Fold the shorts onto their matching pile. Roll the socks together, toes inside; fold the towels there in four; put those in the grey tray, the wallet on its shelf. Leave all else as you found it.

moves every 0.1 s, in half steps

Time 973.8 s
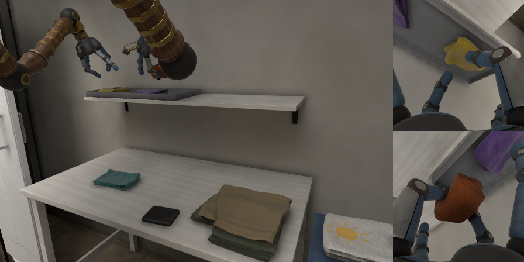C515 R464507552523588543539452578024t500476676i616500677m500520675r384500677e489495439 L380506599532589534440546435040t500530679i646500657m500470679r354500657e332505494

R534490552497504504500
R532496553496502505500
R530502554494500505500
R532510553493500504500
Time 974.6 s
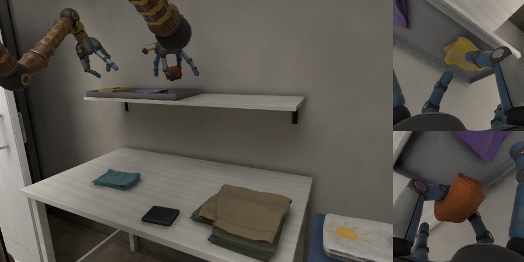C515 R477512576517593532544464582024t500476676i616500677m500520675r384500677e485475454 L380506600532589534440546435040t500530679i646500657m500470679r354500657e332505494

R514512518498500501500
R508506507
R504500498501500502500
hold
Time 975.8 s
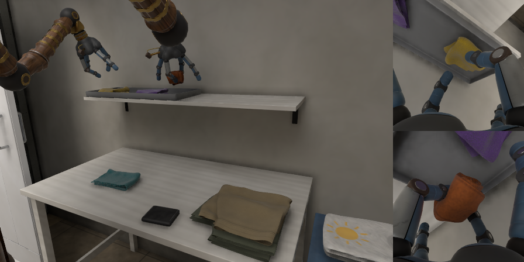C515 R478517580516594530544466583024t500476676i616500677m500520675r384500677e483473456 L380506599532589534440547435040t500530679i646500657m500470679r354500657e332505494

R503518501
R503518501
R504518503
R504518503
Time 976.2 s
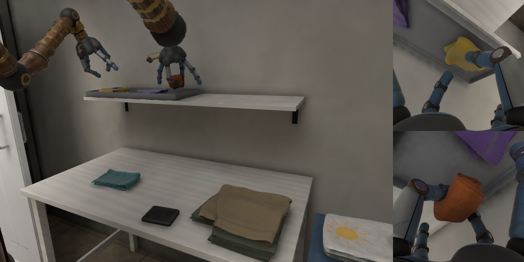C515 R479522581516594530544466583024t500476676i616500677m500520675r384500677e481473457 L380506599532589534440547435040t500530679i646500657m500470679r354500657e332505494

R506518503
R506516503
R506516503
R505514506
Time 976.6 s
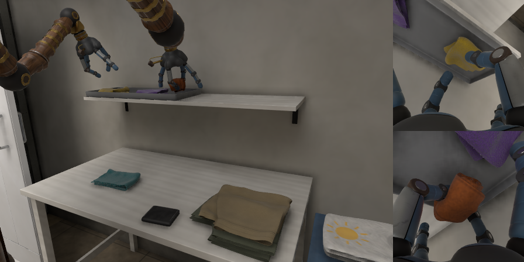C515 R480526583516594530544466583024t500476676i616500677m500520675r384500677e480472457 L380506599532589534440547435040t500530679i646500657m500470679r354500657e332505494

R506514508
R507512510
R509510509501500497500
R509506509
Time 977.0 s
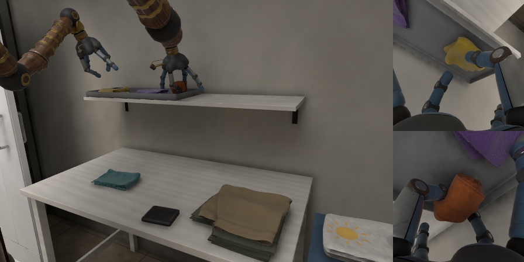C515 R482530586517594530544466583024t500476676i616500677m500520675r384500677e477469460 L380506599532589534440547435040t500530679i646500657m500470679r354500657e332505494

R508504507504500498500
R506502503
R505500502
hold
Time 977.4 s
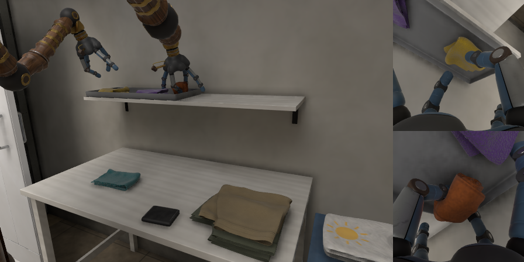C515 R483531589518593531544464582024t500476676i616500677m500520675r384500677e475466461 L380506599532589534440547435040t500530679i646500657m500470679r354500657e332505494

hold
hold
hold
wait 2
R500496491
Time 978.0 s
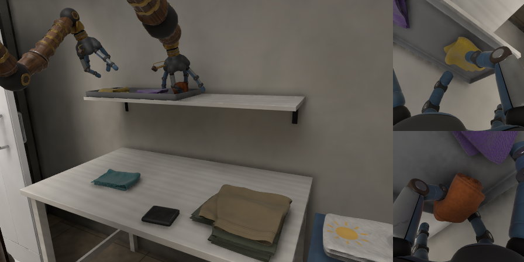C515 R483531589518593531544464582024t500476676i616500677m500520675r384500677e475466461 L380506599532589534440547435040t500530679i646500657m500470679r354500657e332505494

hold
hold
hold
R500500491499498503500t500498501i503500499m500502501r498500499
R502504490497498504500t500485502i514500493m500516503r486500493
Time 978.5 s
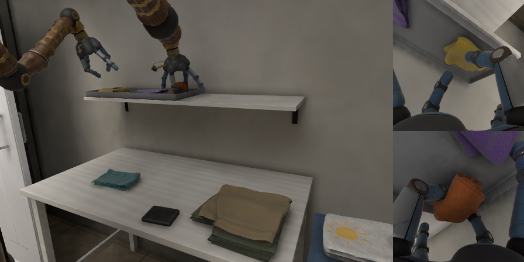C515 R483531589517594531543465583025t500476677i616500677m500520676r384500677e476467461 L380506599532589534440547435040t500530679i646500657m500470679r354500657e332505494

R502502490t500471503i521500488m500532504r476500486
R501496493t500471501m500534502r478500486
R501494493t500479501i516500489r485500489
Rt500484501i512500490r491500492
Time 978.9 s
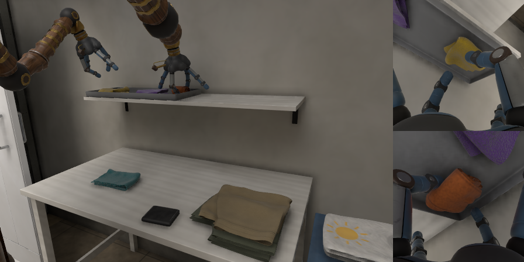C515 R483531588516594530543466583085t500449678i638500664m500554679r359500662e476466461 L380506599532589534440547435040t500530679i646500657m500470679r354500657e332505494

R501500493t500487501m500504500
Rt500488501
R501502493t500490501
R501502493t500491502r497500497
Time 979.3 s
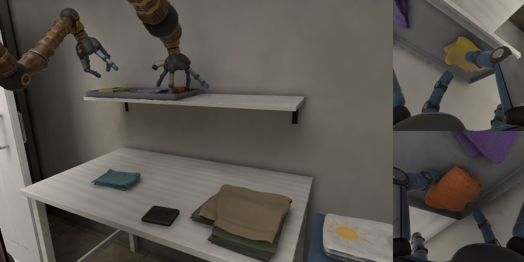C515 R483530588516594530543466583095t500442678i646500657m500558679r359500662e476465461 L380506599532589534440547435040t500530679i646500657m500470679r354500657e332505494

R501500493r497500497
Rt500492502r497500497
Rr497500497
R501502493t500494501r494500494
R501500493t500495501
hold
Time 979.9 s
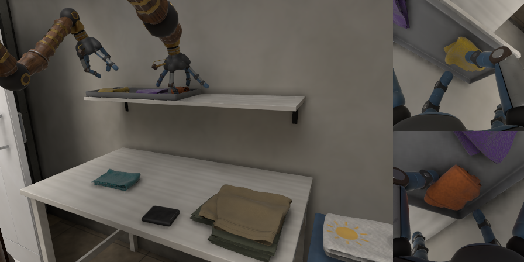C515 R483530588516594530544466583099t500439679i646500657m500558679r360500663e476465461 L380506599532589534440547435040t500530679i646500657m500470679r354500657e332505494

R501500493t500497501
R501498493t500498501
hold
Rt500499501
R501498493t500500501
R502496495t500501501
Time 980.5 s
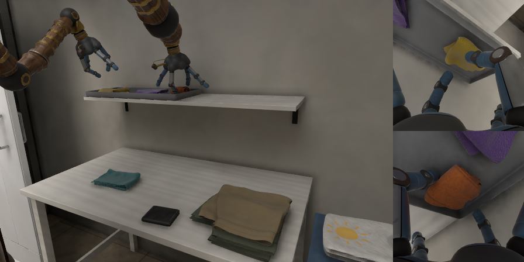C515 R483529588516594530543466583099t500439680i646500657m500558679r360500663e476466461 L380506599532589534440547435040t500530679i646500657m500470679r354500657e332505494

R502496495t500501500
hold
R501496493t500502499
R501494493t500502499
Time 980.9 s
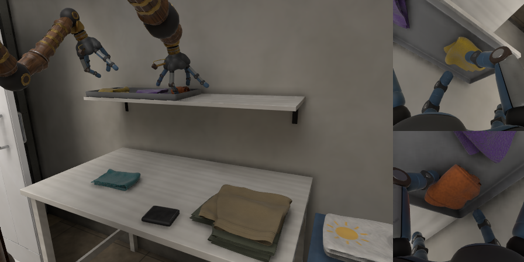C515 R483529588516594530543466583097t500441679i646500657m500558679r360500663e476466461 L380506599532589534440546435040t500530679i646500657m500470679r354500657e332505494

hold
R502494495
hold
hold
R499498494
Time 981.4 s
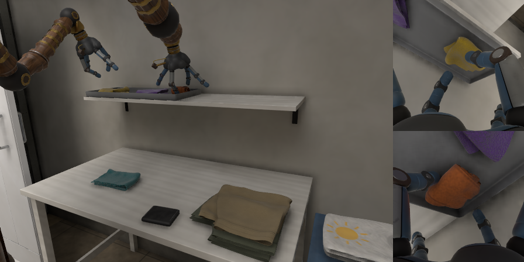C515 R483529588516594530543466583096t500442679i646500657m500558679r360500663e476466461 L380506599532589534440547435040t500530679i646500657m500470679r354500657e332505494

hold
hold
R501490493
R501478493
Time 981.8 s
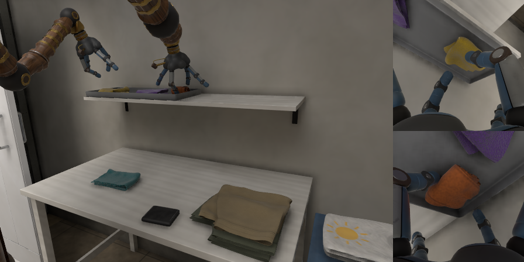C515 R483528588516594530543466583096t500442679i646500657m500558679r360500663e476466461 L380506599532589534440547435040t500530679i646500657m500470679r354500657e332505494

R499462494
R498450492
R496448484e512482501
R494450476504500500500
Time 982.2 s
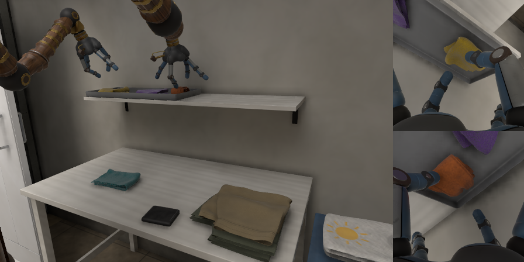C515 R482519587516594531543465583096t500442679i646500657m500558679r360500663e479465461 L380506599532589534440547435040t500530679i646500657m500470679r354500657e332505494

R493458465506502499500
R492466455506500499500
R490472451505500497500
R489478449505500497500
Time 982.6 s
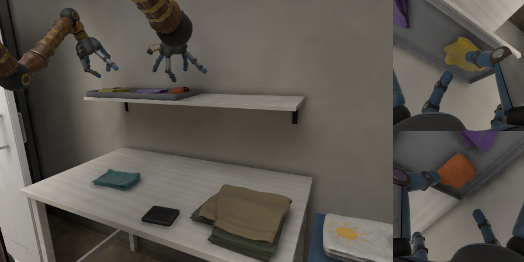C515 R481510579518592536543460581096t500442679i646500657m500558679r360500663e487475454 L380506599532589534440546435040t500530679i646500657m500470679r354500657e332505494

R486484447505500497500
R489488445505500497500
R489492445506498499500
R489496445504498500500e516534469
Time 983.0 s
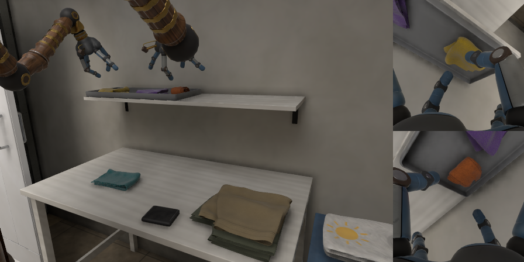C515 R478507569519590540542455579096t500442679i646500657m500558679r360500663e491486446 L379506599532589534440547435040t500530679i646500657m500470679r354500657e332505494

R490498442504498498500e515530472
R490498442504498498500
R489498445504498498500
R489498445502498499500
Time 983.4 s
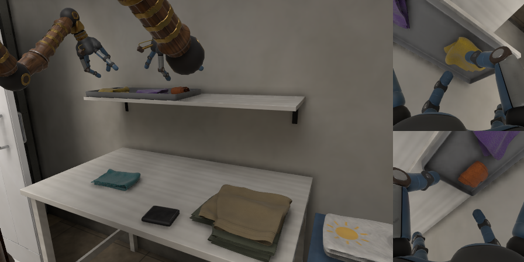C515 R475506556519587545540451577096t500442679i646500657m500558679r360500663e494494438 L380506599532589534440546435040t500530679i646500657m500470679r354500657e332505494

R490500446502498499500
R491500453502498499500
R494500463502498499500
R497500472
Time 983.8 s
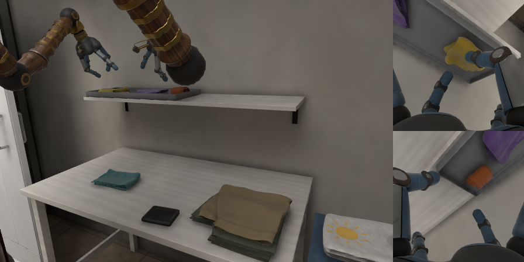C515 R473506546519586547538449577096t500442679i646500657m500558679r360500663e495501431 L380506599532589534440547435040t500530679i646500657m500470679r354500657e332505494

R499500485
hold
R500500496
R500498496
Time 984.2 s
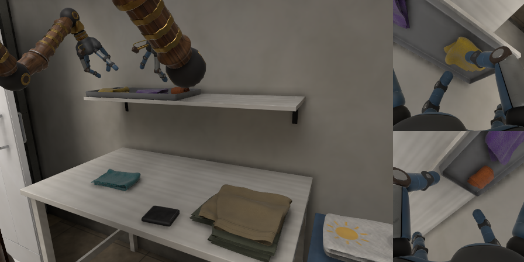C515 R473507545519586547538449577096t500442679i646500657m500558679r360500663e495502430 L380506599532589534440547435040t500530679i646500657m500470679r354500657e332505494

hold
hold
R501498497502500499500
hold
R501500497
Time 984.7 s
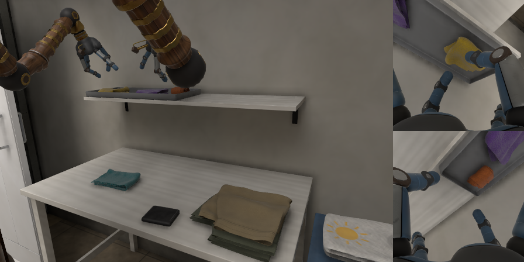C515 R473506545520586548538449577096t500442679i646500657m500558679r360500663e495502430 L380506599532589534440547435040t500530679i646500657m500470679r354500657e332505494

hold
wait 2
Rt500496501i497500503m500504501r497500497
Rt500481504i488500510m500519504r506500504
Rt500468503i475500517m500537503r519500511
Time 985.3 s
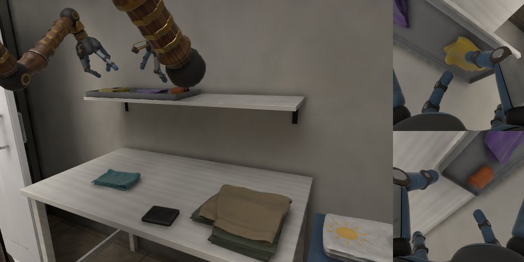C515 R473507545520586548538449577108t500436681i642500660m500564681r363500665e494502430 L380506599532589534440547435040t500530679i646500657m500470679r354500657e332505494

Rt500457499i469500518m500544499r521500512
Rt500470497i475500512m500533496r521500509
Rt500482497
Rt500491498i495500502
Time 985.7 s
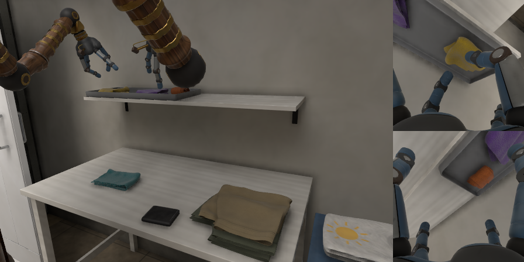C515 R473507545520586548538449577194t500394680i611500678m500607680r388500678e494502430 L380506599532589534440547435040t500530679i646500657m500470679r354500657e332505494

hold
Rt500502500i498500501m500500499r502500501
R502500486t500514500i492500500m500494500r508500500 L499500485502498499500
R500502470i488500500m500488500r512500500 L496502471501496497500
